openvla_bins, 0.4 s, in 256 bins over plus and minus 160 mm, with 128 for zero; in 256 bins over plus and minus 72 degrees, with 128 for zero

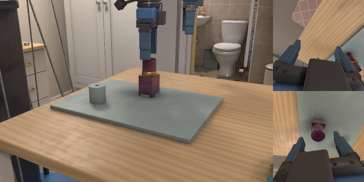R 35 -110 790, 1 95 32, -24 31 -92, 80. L 181 -218 975, 1 95 32, -7 32 -95, 94. Camera 1089, -1 -95 -32

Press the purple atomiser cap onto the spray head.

103 103 116 128 128 128 217 128 128 128 128 128 128 255
